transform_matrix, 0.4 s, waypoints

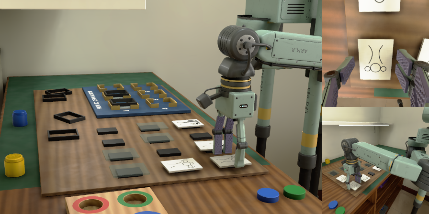R 476 383 837, 0 0 -100, 3 -100 0, 70. Base. Camera 899 1250 1209, -28 -92 -27, -96 28 2
matrix: 0.999 0.033 -0.002 0.476 0.033 -0.999 0.001 0.383 -0.002 -0.001 -1.000 0.837; gripper: 0.070
base: 0.000 0.000 0.000

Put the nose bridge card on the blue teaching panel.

matrix: 0.999 0.033 -0.009 0.476 0.033 -0.999 -0.001 0.383 -0.009 0.001 -1.000 0.833; gripper: 0.052
